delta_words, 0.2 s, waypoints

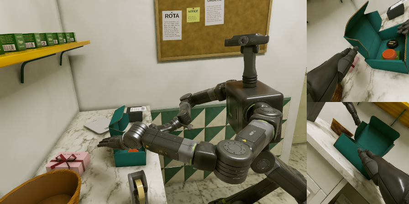R -22 601 970, -49 85 -21, -77 -53 -35, 30, tips 55 104 74, 27 144 95, 5 153 102, -18 148 94, -40 124 84. L -173 493 718, -18 97 18, 68 26 -68, 30, tips 56 -104 74, 27 -144 97, 5 -154 102, -18 -145 98, -40 -123 85. Base. Camera 608, -2 34 94, 100 7 0

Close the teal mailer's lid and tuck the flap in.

R right 1 down 11 away 1 tipaway 1 tipright 2 close 16t501500500i501488512m499499500r501498503l500495506 L left 15 away 10 tipaway 0 close 1t500500500i501500500m500500500r500499500l500501500 B500500500
